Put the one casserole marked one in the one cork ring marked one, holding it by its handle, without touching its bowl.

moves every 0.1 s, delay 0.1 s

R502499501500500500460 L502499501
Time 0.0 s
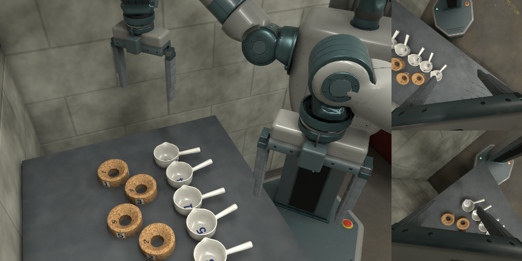C541 R470630439500600500591500458128e475555524 L544622343500600500591500458128e621589332

R507502493500503500460
R516506481500506500460
R527510467500512500460
R536514456500517500460
R541517450500521500484
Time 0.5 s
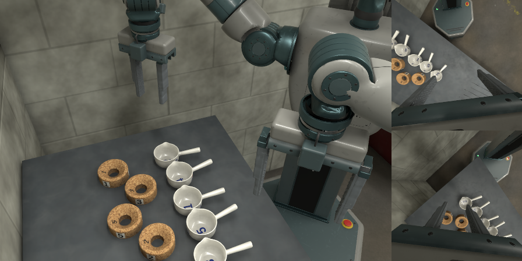C541 R476633430500600501586500449047e475548514 L544622343500600500591500458128e621589332

R541518449499524500500e500475433
R540519451499525500500e491491435
R539519453499525500500e482505438 L501499501
R538520454499525499500e481511437
R537521454498526499500e482515437
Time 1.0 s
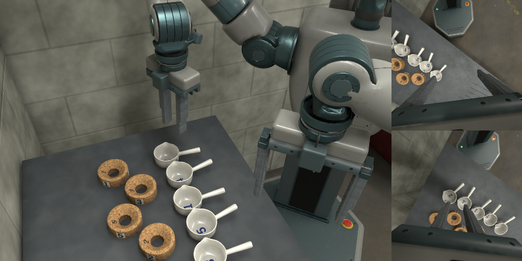C541 R489640413499600502567502426042e475542492 L545622343500600500591500458128e621589332

R538523453498526499500e484518434
R539526453498526500500e486521431
R538530454499524500500e487526430
R535534457499521499500e487533432
R529535465499517499500e485537443
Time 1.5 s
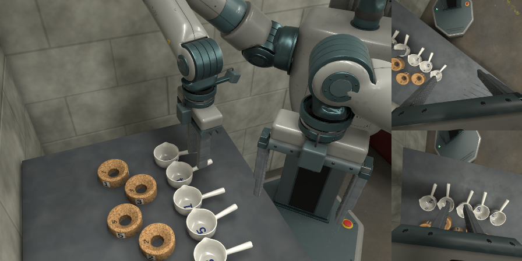C541 R505652393499600502535502407042e468550460 L545622343500600500591500458128e621589332

R521534475498512499500e488533456
R513527486498508499500e493523471
Re496513484
R504506498
hold
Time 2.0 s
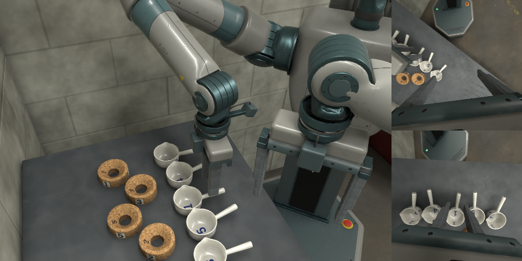C541 R510662386500600500524500403042e466558449 L544622343500600500591500458128e621589332

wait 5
R502498501
hold
hold
hold
R501500500
R502507500
R502516500500500501500
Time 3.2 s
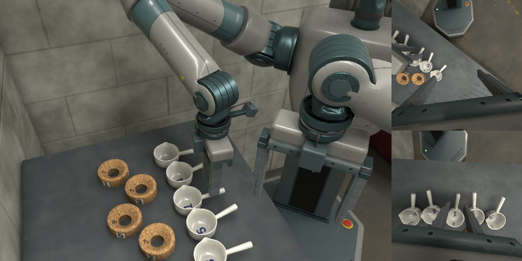C541 R510662386500600500524500403042e466558449 L544622343500600500591500458128e621589332

R503522501
R502523500
R502520500
R502516501e497511490
R502510501500499500500
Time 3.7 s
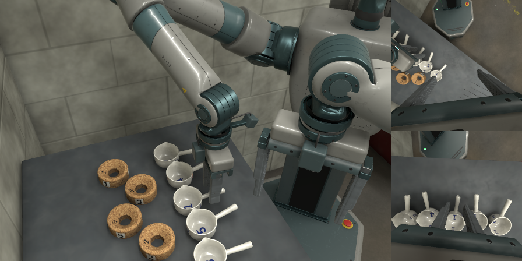C541 R511669386500600500524500403042e466560445 L545622343500600500591500458128e621589332

hold
hold
hold
hold
R501499500500500500460
R501499500500500500460
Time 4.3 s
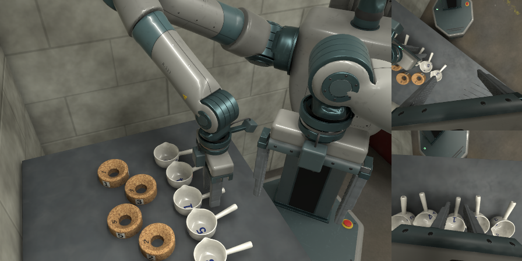C541 R511672386500600500525500403042e465562443 L545622343500600500591500458128e621589332

R501499500500500500465
hold
R501499501
hold
R501493501
R501483501
R500467501
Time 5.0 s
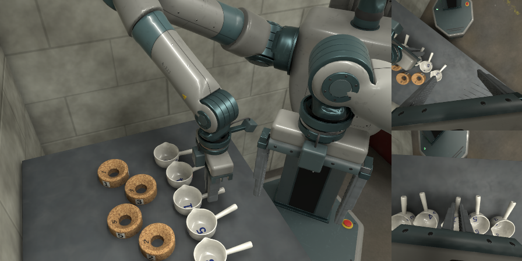C541 R511671386500600500525500403012e465562443 L544622343500600500591500458128e621589332

R498452502500501501500
R488447506500502501500e498486532
R472451514500503500500
R455465522500505500500
R442479528501506500500
